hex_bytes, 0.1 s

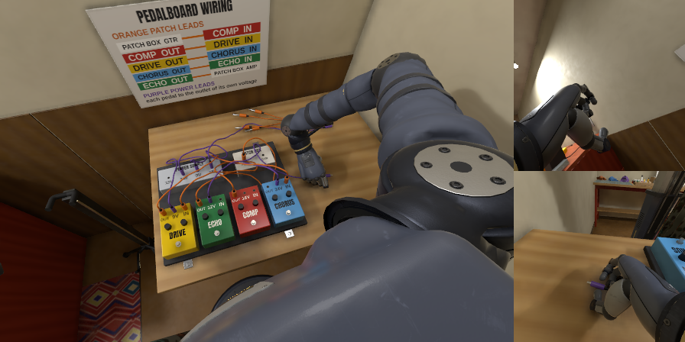R 236 675 393, 54 84 4, 8 0 -100, 10, tips 17 29 106, 17 65 108, 6 44 74, -10 40 66, -21 39 59. L -508 304 144, -51 50 70, 30 86 -41, 33, tips 15 -13 110, 15 -80 110, 7 -43 74, -10 -40 66, -21 -39 60. Base. Head -36 58. Camera 672, 0 85 53, 100 0 0

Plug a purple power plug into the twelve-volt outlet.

800800800800800800E4F800800800800800800800800800800800800800800800800800800800800800A53800800800800800800800800800800800800800800800800800800800800
